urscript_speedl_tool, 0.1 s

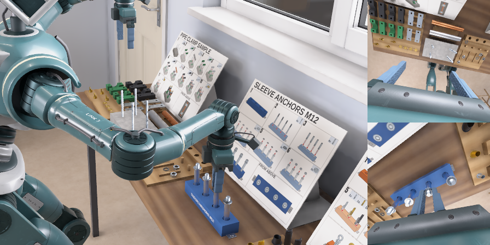R 113 686 1084, -1 100 0, 15 0 -99, 18. L -188 459 1645, 0 100 0, 40 0 -92, 110. Base. Camera 1547, 1 42 91, 100 -4 0

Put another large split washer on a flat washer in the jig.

speedl(in_tool([0.000, 0.000, 0.000, 0.00, 0.00, 0.00]), a=5) # right
rq_move(188) # right
speedl(in_tool([0.000, 0.000, 0.000, 0.00, 0.00, 0.00]), a=5) # left
rq_move(0) # left
set_base([0.000, 0.000, 0.00])
